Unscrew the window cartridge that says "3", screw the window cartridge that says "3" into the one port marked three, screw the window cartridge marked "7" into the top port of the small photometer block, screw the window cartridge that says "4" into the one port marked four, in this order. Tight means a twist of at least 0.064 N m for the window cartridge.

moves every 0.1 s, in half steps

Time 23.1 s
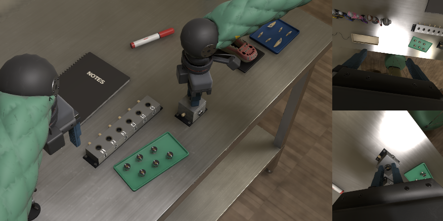C554 R527776459500600500511500401022e642683496 L455716376500600500572500569110e449694255

R501496499500606500500e485472484
R503498500500604500500
R503496500500604500500e484470482
R503496500501604501500
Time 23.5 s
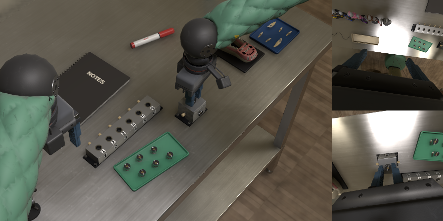C554 R527776459500600500435500424022e641675492 L455716376500600500572500569110e449694255

R503496500501606501500
R503498500500604500500e478468477
R503498500500604500500
R501496499500606500500
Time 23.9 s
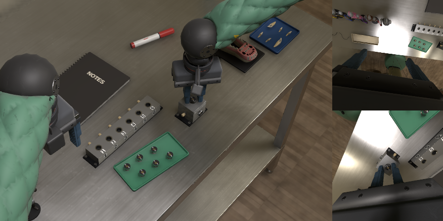C554 R527776459500600500401500484022e638667487 L455717376500600500572500569110e449694255

R501496499500606500500e473464471
R503496500500606500500
R503496500500596500478
R503498500500558500500e478480479
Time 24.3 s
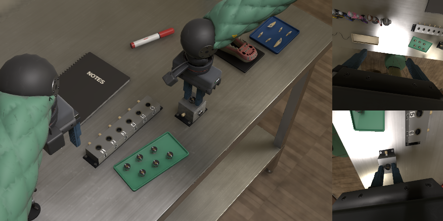C554 R527776459500600500426500567022e635657480 L455716376500600500572500569110e449694255

hold
R504498499500502500500
hold
hold
hold
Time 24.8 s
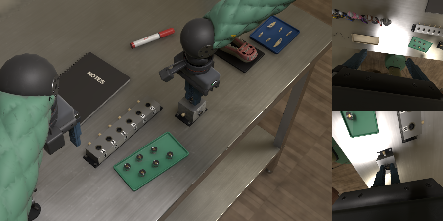C554 R527776459500600500432500573014e634655478 L455717376500600500572500569110e449694255

R504498499500454500500
R504498499500410500500
R504498499499394501500
R504498499499392501500e504556540
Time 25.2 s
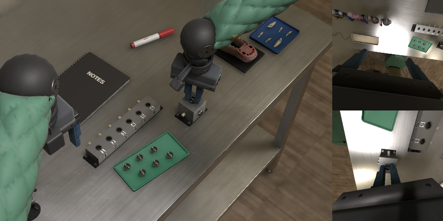C554 R527776459500600500404500528014e637663484 L455717376500600500572500569110e449694255

R504498499500394500500
R504498499500390500500
R504498499500394500500e499552528
R504498499500392500500
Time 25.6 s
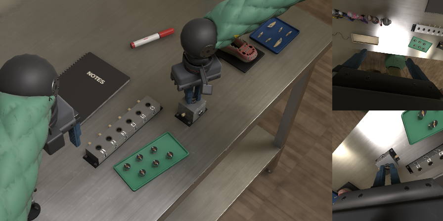C554 R527776459500600500413500450014e640672490 L455717376500600500572500569110e449694255

R504498499500394500500e496548525
R504498499499394499500
R504498499499390499500e495544521
R506498500500394500500
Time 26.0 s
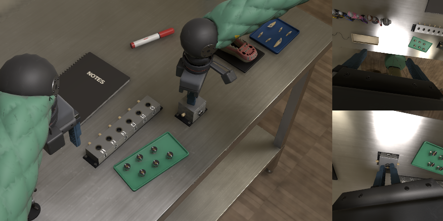C554 R527776459500600500475500403014e642680495 L455717376500600500572500569110e449694255

R506498500500392500500e497542517
R506498500500392500500
R506498500500394500500e491538514
R506498500501392499500
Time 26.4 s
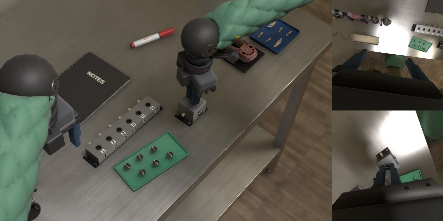C554 R527776459499600500553500415014e643687498 L455716376500600500572500569110e449694255

R506498500501394499500e488534511
R506498500499394499500
R506498500499394499500e494534511
R506498500500394500500
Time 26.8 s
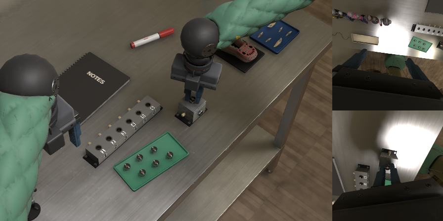C554 R527776459500600500598500479014e644693500 L455717376500600500572500569110e449694255

R506498500500392500500e493532510
R506498500501390499500
R506498500501392499500e490528507
R504498502500394500500
